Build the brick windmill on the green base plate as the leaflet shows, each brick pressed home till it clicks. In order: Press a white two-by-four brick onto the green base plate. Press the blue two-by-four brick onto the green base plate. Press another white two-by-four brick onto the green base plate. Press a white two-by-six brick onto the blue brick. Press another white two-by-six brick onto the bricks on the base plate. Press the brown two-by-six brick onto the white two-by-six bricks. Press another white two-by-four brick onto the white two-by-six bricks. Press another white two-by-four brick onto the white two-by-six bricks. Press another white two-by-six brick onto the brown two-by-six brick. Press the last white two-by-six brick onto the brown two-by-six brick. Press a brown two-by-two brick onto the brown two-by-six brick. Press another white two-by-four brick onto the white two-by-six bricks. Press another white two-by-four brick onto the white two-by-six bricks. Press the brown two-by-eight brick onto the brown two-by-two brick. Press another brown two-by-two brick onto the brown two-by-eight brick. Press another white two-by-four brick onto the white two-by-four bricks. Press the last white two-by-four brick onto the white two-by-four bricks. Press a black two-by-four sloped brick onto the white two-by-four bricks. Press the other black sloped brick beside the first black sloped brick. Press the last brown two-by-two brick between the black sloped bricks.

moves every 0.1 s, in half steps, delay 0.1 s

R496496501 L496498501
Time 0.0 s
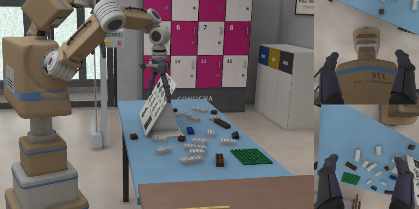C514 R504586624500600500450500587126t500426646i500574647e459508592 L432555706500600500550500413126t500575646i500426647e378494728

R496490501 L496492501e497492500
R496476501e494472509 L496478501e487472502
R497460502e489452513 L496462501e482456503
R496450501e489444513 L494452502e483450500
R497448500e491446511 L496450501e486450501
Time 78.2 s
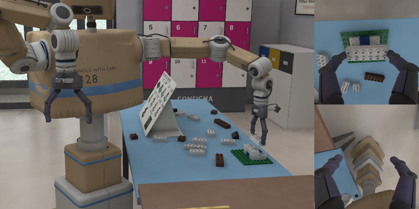C514 R435584531500600500400500510110t500437646i500563646e382499523 L611634640500600500516500401088t500553646i500449647e567543667

hold
hold
hold
hold
hold
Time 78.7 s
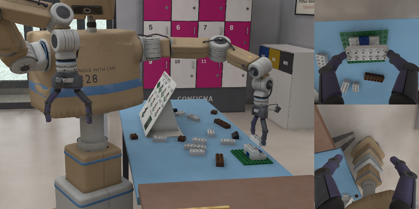C514 R435584531500600500400500510110t500437646i500563646e382499523 L611634641500600500516500401088t500553646i500449647e568543667

hold
L502500506
L508506511500498500500
L509514513502496499500
L507520510
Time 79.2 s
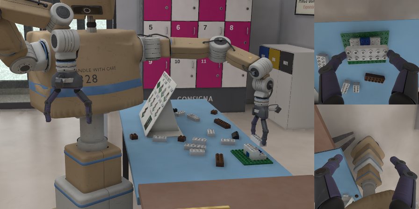C514 R435584531500600500400500510110t500437646i500563646e382499523 L612635642500600500517500401088t500553646i500449647e567544666

L502524506
L500526503499500498500
L496520501
L492512499
L493504500
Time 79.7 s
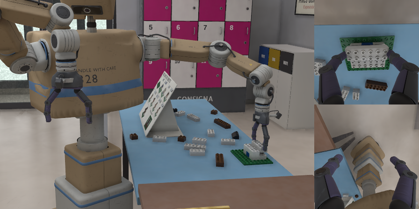C514 R435584531500600500400500510110t500437646i500563646e382499523 L613643643500600500518500402088t500553646i500449647e567549664

L496500501
hold
hold
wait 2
L494496499
L493498500500498500500
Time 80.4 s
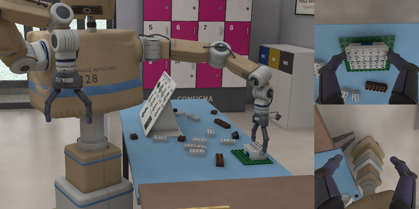C514 R435584531500600500400500510110t500437646i500563646e382499523 L613644643501600500518500402088t500553646i500449647e567549664

L493500500
L496502501
L497504500
L497506500
L496512501
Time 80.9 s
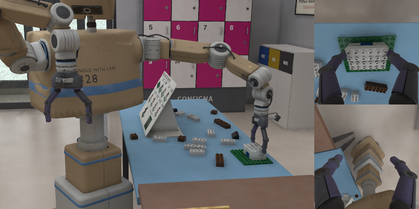C514 R435584531500600500400500510110t500437646i500563646e382499523 L613645643500600500519500402088t500553646i500448647e567550663

L496518501
L497524502
L497524502
L495524504
hold
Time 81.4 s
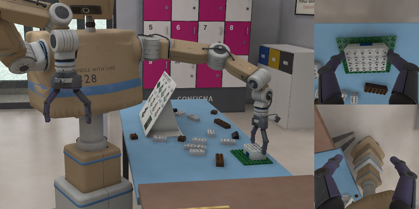C514 R434584531500600500400500510110t500437646i500563646e382499523 L613646643501600500519500402088t500552646i500447646e567551662

L495510504
L495500504
L495500504
L495500504
hold
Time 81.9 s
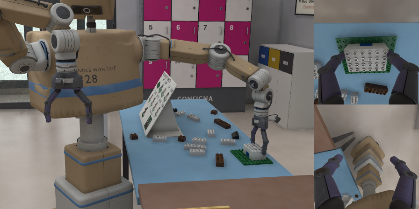C514 R435584531500600500400500510110t500437646i500563646e382499523 L613646643501600500519500402088t500552646i500447646e567551663

hold
L497498502t500471497i500545492
L497494502t500490500i500516500
L497490502t500501500i500499500
L497488502t500503500i500497500
L496486501t500504500i500495500
L496486501t500512499i500489500
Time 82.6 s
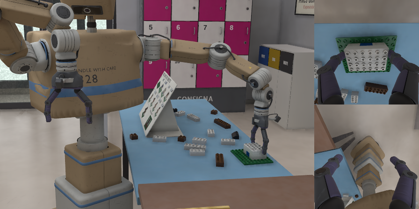C514 R435584531500600500400500510110t500437646i500563646e382499523 L613646643500600500519500402093t500555646i500445646e567550663

L493484500t500510500
L488478497500502500500t500505500i500496500
L463464487500504500500
L436454480500508500500t500498500
L412468470500514500500
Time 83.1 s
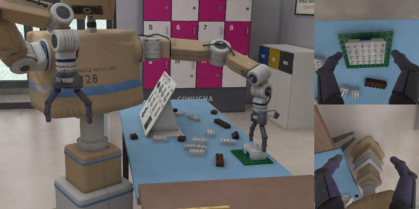C514 R435584531500600500400500510110t500437646i500563646e382499523 L610641642501600500517500401111t500565646i500436646e567546668

L397492464501518502500
L390504461501522502500
L393508462500522503500
L398508465500522503500
L410504469500520503500e504496478
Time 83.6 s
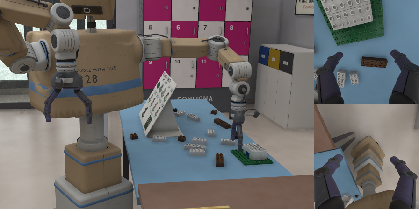C514 R435584531500600500400500510110t500437646i500563646e382499523 L584638632501600500500500400110t500563645i500437646e567543677

L432502478500514503500e502496479
L457500485498508501500
L478500494500504500500
hold
hold
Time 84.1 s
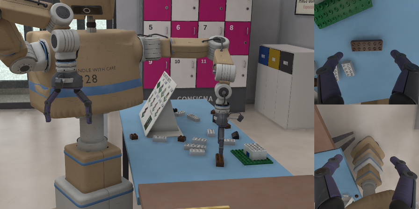C514 R435584531500600500400500510110t500437646i500563646e382499523 L568639627501600500489500401110t500563645i500437646e567543673

hold
hold
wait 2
L500498500
hold
hold
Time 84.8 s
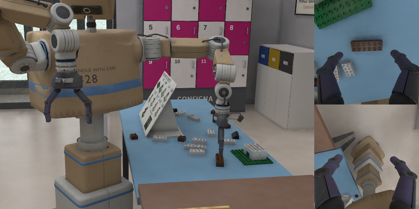C514 R435584531500600500400500510110t500437646i500563646e382499523 L569640627500600500489500401110t500563645i500437646e567543673

hold
L496522501
L496546501
L498550501498500501500
L498540501
L498524501
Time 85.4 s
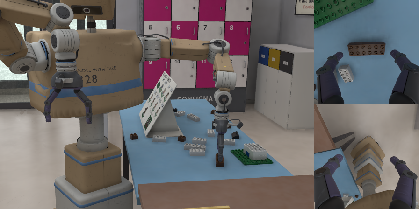C514 R435584531500600500400500510110t500437646i500563646e382499523 L568648627500600500489500401110t500563645i500437646e567547671

L497510500
L497502500
hold
hold
Lt500495500i500506500
hold
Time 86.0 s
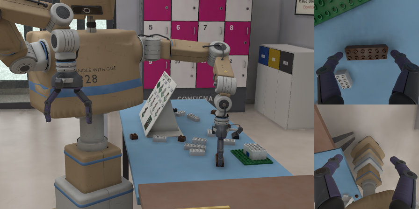C514 R435584531500600500400500510110t500437646i500563646e382499523 L568652627500600500489500401110t500563645i500437646e567549670

Li500506500
Lt500498500i500506500
Lt500498501i500506501
Lt500498500i500506500
Lt500497500i500506500
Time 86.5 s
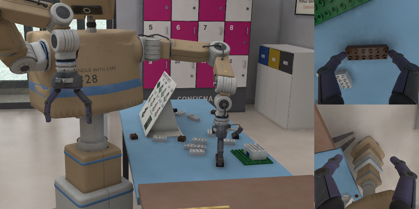C514 R435584531500600500400500510110t500437646i500563646e382499523 L568652626500600500489499401094t500558646i500447647e567549670

Lt500500501i500501500
Lt500486501i500520500
Lt500471499i500540494
Lt500460495i500555486
L498492501
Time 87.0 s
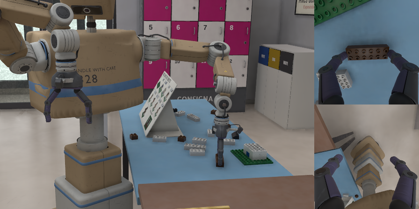C514 R435584531500600500400500510110t500437646i500563646e382499523 L568652626500600499489499401089t500555646i500449647e567549670

L498482501502500499500t500459493i500556483
L500472503
L502464503t500460494
L512460506500492500500
L519462509500480500500
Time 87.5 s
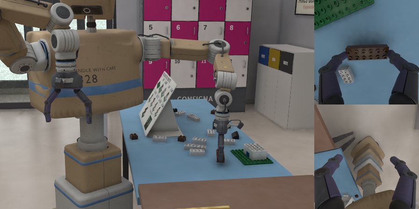C514 R435584531500600500400500510110t500437646i500563646e382499523 L569646627500600500489500401088t500554646i500449647e567547672

L524468512500466500500
L529472513500452500500
L532480514500446500500
L535484517500444500500
L536486516500440500500
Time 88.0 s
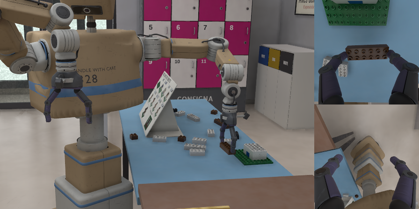C514 R435584531500600500400500510110t500437646i500563646e382499523 L579639631500600499534500406088t500554646i500449647e567544677

L536490516502440499500
L536490516502440499500e501492494
L535490517500442500500e500494497
L536490516499442498500
L537490517502442499500
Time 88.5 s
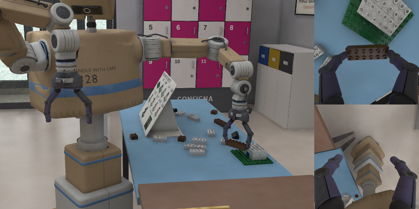C514 R435584531500600500400500510110t500437646i500563646e382499523 L589637635500600500579500439088t500554646i500449647e567544678

L537488517502442499500
L535490517502440499500
L536490516499440498500
L536490516499442498500
L532490514502446499500
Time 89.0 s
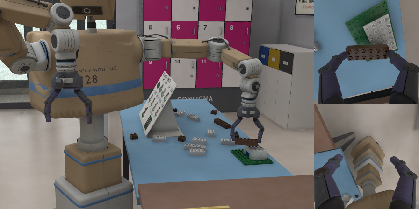C514 R435584531500600500400500510110t500437646i500563646e382499523 L599635639500600500599500484088t500554646i500449647e567545677

L528490514502452499500
L519492509500466500500
L512494506500480500500
L505494504500490497500
hold
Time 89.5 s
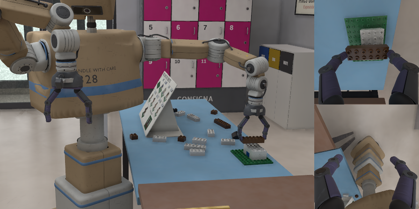C514 R435584531500600500400500510110t500437646i500563646e382499523 L605634642500600500598500519088t500554646i500449647e567545674

L496496501
hold
L496498501
L494506499
L493514497501500502500
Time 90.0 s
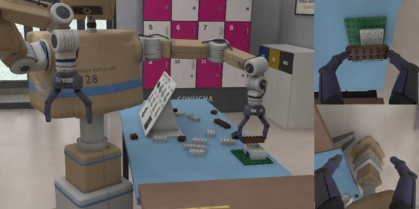C514 R435584531500600500400500510110t500437646i500563646e382499523 L605635642501600500598499519088t500554646i500449647e567546674

L494516499
L496516501
L496508501
hold
L497496500
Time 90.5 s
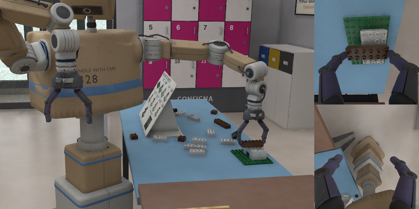C514 R435584531500600500400500510110t500437646i500563646e382499523 L605639641500600501598500519088t500554646i500449647e567547673

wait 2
L498496501499500498500
L498498501500498497500
L497500502500498497500
L497502500
L498504501
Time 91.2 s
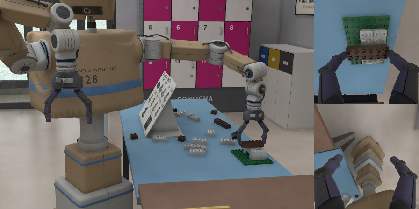C514 R435584531500600500400500510110t500437646i500563646e382499523 L605639641501600501598499520088t500554646i500449647e567548674

L497508502
L497512502
L497520502
L497524502
L497526502
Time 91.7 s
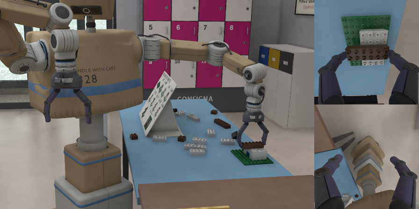C514 R434584531500600500400500510110t500437646i500563646e382499523 L605641641502600500598498520088t500555646i500450646e567549673

hold
hold
L498508504
L498498504
hold
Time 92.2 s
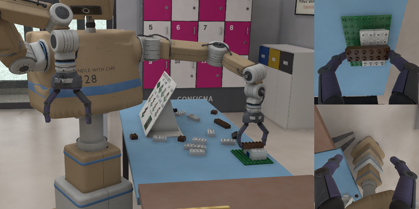C514 R435584531500600500400500510110t500437646i500563646e383500523 L605642641501600501598499519088t500555646i500450646e567549673

L497500502
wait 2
L497496502t500469498i500543492
L497494502t500489501i500515500
L497490502t500501500i500499500
L497488500t500503500i500497500
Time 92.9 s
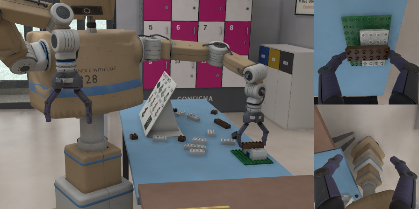C514 R435584531500600500400500510110t500437646i500563646e382499523 L605641642501600501598499520090t500556646i500449646e567549673

L497486500t500505500i500496500
L497486500t500510499i500488500
L496488501498500501500t500506500
L496488501t500502500i500493500
L498468501i500499500
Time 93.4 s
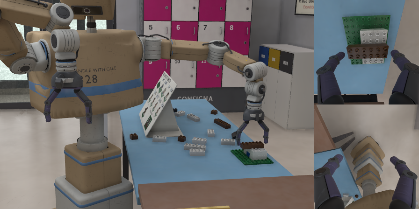C514 R435584531500600500400500510110t500437646i500563646e382499523 L605639641501600500598499520110t500565645i500439646e567548674

L497448500t500498500e502470499
L496450501501500502500e503466493
L496468501
L497484502
hold
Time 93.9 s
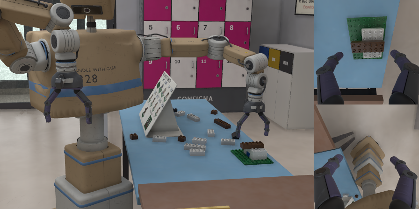C514 R435584531500600500400500510110t500437646i500563646e382499523 L605630641500600500598500520109t500563646i500437646e567542675

hold
L497496500
hold
B496503504
B489507511
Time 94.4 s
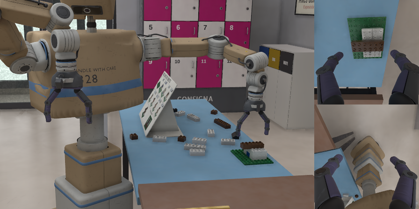C514 R435584531500600500400500510110t500437646i500563646e382499523 L605629642500600500598500520109t500563646i500437646e567542675

B481513520
B474518527
B467522534
B462525540
B457529545
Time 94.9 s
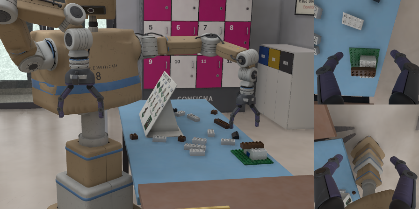C514 R444584551500600500400500498110t500437646i500563646e393499537 L600629680500600500595500531109t500563646i500437646e559542709

B451532550
B449533552
B447534555
B447534555
B448533554
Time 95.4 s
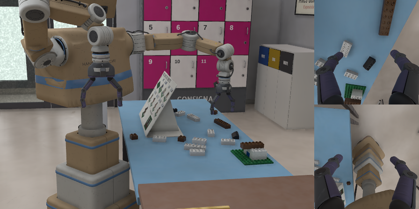C514 R455584587500600500402500479110t500437646i500563646e407499562 L583630744500600500587500549109t500563646i500437646e537542764

B449533553
B454530547
B457528544
B463524538
B470520532
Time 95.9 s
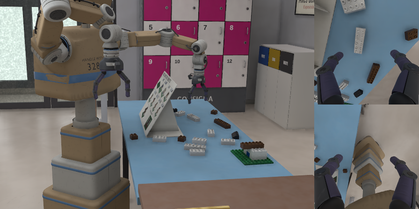C514 R458584620500600500408500462110t500437646i500563646e416499587 L557629797500600500577500563109t500563646i500437646e508542808

B476517526
B484511517
B491506508
hold
hold
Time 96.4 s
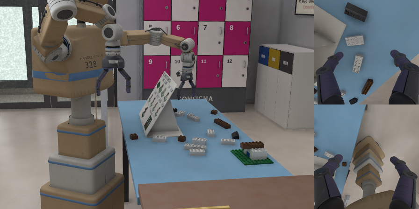C514 R458584630500600500410500457110t500437646i500563646e417500596 L546629812500600500574500568109t500563646i500437646e497542821

hold
hold
L493500500t500499500i500502500
L475518489499494498500t500488500i500513500
L454538477499490498500i500513500
